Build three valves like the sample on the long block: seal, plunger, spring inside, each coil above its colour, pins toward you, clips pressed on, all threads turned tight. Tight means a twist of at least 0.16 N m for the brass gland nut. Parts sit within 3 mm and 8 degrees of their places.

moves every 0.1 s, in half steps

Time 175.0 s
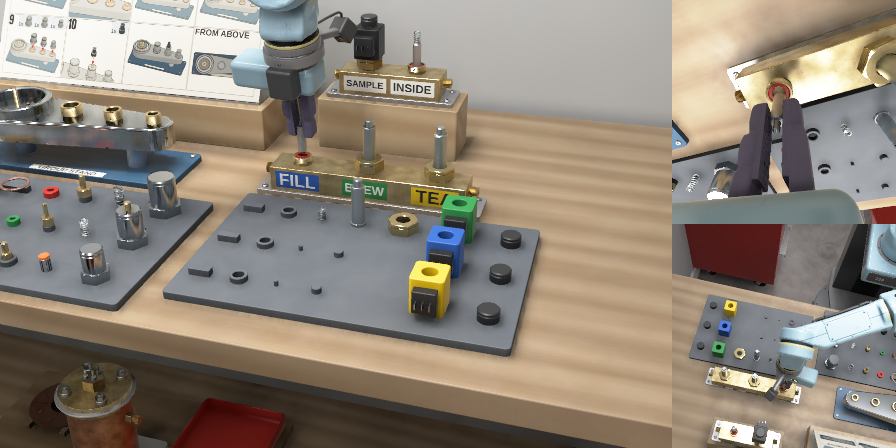C529 R486608497507599515590500457010e405543467

R500508502
R500508500
R500508500e496510504
R500508500
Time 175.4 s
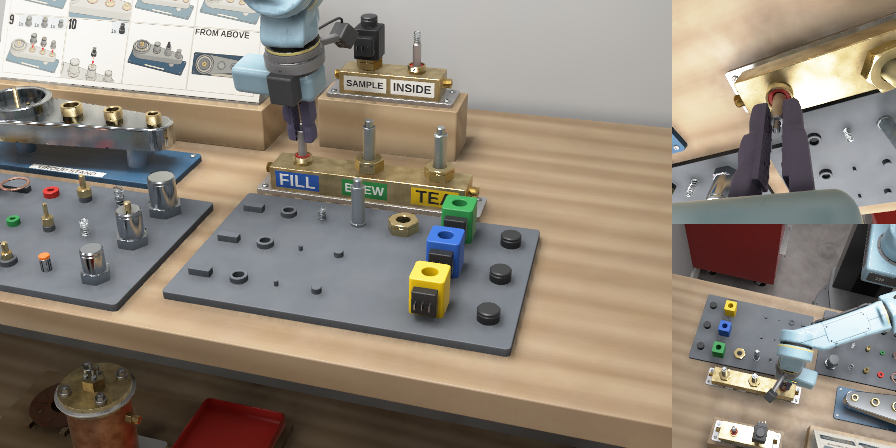C529 R486609497507599516590500457010e405545467

R500508500
R500506500
hold
hold
R500502500500500500509
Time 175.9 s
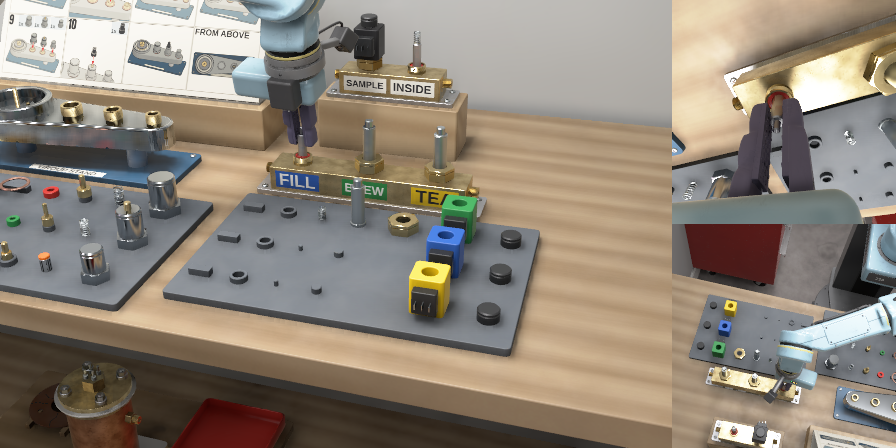C529 R486611497508599515590500457009e405546467

hold
hold
hold
R499496494
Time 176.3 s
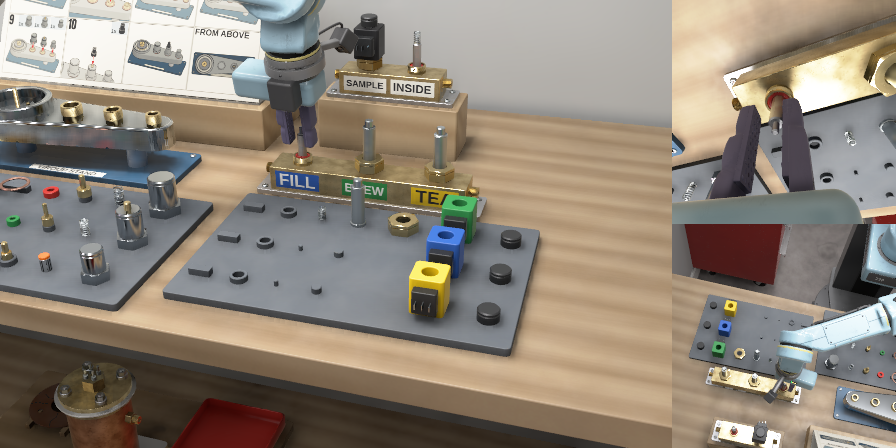C529 R486611497508599515590500457019e405546467

R497492486
R499494470502504498500
R503502452504508498500
R510510441506516497500
